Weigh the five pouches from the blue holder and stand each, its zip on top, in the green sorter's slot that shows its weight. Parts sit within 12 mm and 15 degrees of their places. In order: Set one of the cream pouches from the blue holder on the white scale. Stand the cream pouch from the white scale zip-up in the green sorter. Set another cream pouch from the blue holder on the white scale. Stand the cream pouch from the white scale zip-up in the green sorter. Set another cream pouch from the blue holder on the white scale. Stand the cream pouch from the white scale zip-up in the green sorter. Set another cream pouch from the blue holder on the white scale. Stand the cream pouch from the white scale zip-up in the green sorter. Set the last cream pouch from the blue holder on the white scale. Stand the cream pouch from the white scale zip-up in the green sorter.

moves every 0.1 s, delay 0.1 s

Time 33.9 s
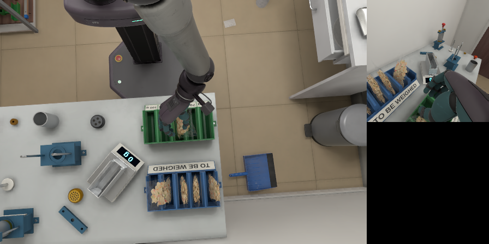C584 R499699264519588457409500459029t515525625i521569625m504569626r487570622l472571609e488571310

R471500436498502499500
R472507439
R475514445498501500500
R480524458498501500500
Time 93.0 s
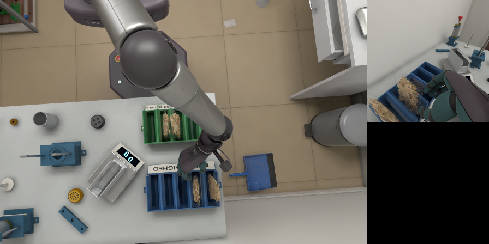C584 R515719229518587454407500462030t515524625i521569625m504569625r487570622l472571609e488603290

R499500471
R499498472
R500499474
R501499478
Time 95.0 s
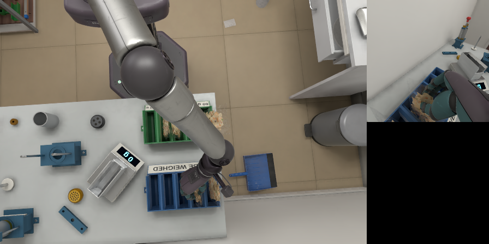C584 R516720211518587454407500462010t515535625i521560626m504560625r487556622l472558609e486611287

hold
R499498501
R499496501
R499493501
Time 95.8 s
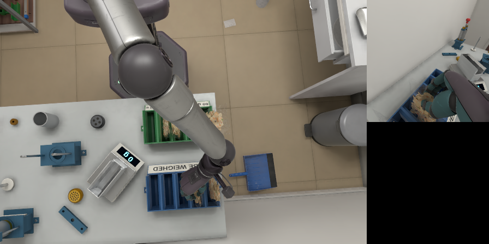C584 R516717211518587454407500462005t515539624i520559625m504559625r487555622l472557609e486609287

R500453501
R499452501
R499456501
R500466501
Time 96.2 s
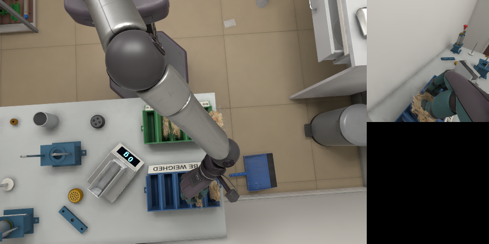C584 R516703211518587454407500462004t515539624i520559625m504559625r487555622l472557609e483600289

R500476501
R499486501
hold
hold
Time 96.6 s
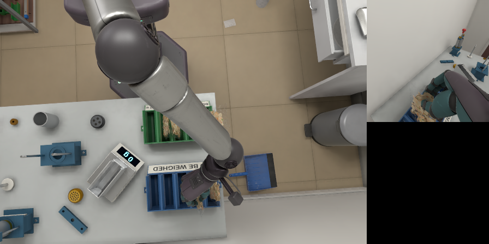C584 R516696211518587454407500462004t515539624i520559625m504559625r487555622l472557609e481594290

hold
hold
R496493502500501500500
R491486503500502500500
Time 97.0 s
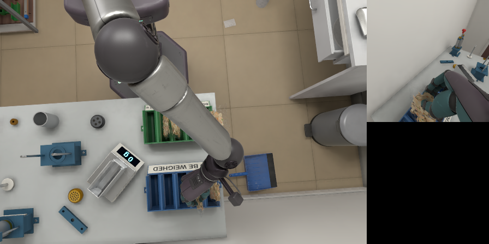C584 R516695211518587454407500462004t515539624i520559625m504559625r487555622l472557609e481593290

R482474505500504500500
R473466506500505500500
R462464509500508500500
R452468511500510500500
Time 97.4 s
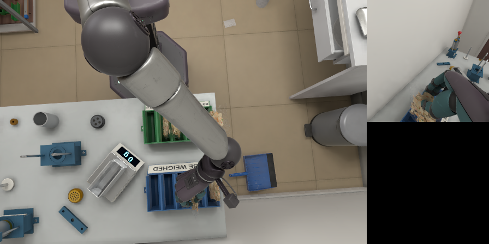C584 R511688212516587453406500466004t515539624i520559625m504559625r487555622l472557609e478588292

R442478513500512500500e477471510
R434488514500514500500l500499500
R429494515500515500500
R426497515500516500500
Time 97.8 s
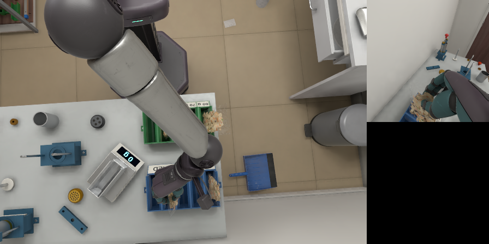C584 R496681215511587452403500477004t515539624i520559625m504559625r487555622l472556609e470578295

R424498516500516500500
R424499516500516500500
R424499517500516500500
R425499516500516500500
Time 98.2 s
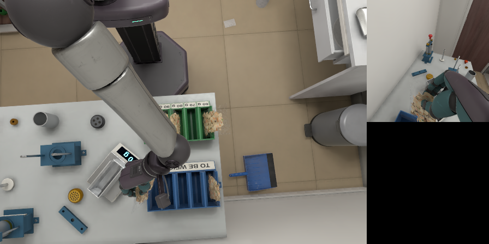C584 R472681219503587450400500494004t515539624i520559625m504559625r487555622l472556609e462573297

R427499516500516500500
R430499515500515500500
R437500514500514500500
R445501512500512500500
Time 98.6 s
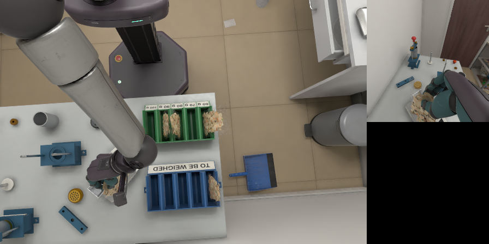C584 R446681224494587451401500513004t515539624i520559625m504559625r487555622l472556609e453570298

R455504510500510500500
R466505508500507500500
R477505505500505500500
R486504503
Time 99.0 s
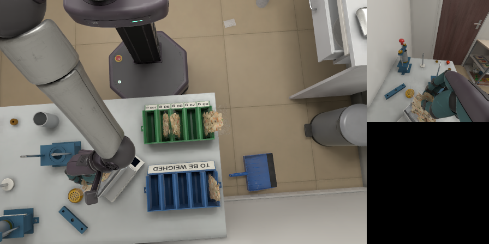C584 R432682227489587451403500523004t515539624i520559625m504559625r487555622l472556609e448569298

R493503502
hold
hold
hold
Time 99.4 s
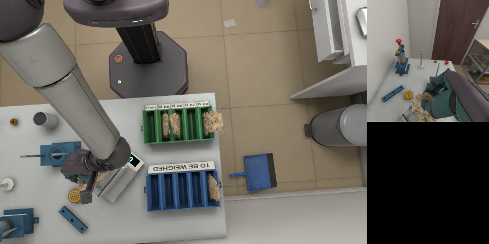C584 R430683227488587452403500525004t515539624i520559625m504559625r487555622l472556609e447570298

R500501502
R500504502500499500500
R500510502500498500500
R500516501
R499519500
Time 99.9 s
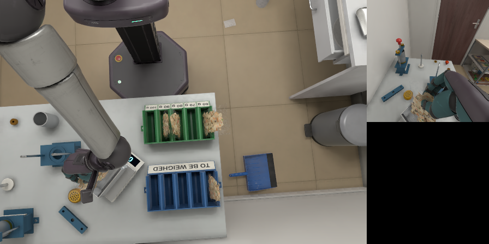C584 R430685228488587452403500524004t515539624i520559625m504559625r487555622l472556609e447570297

R498519499500499500500
R497517498
R497517498
R497516498
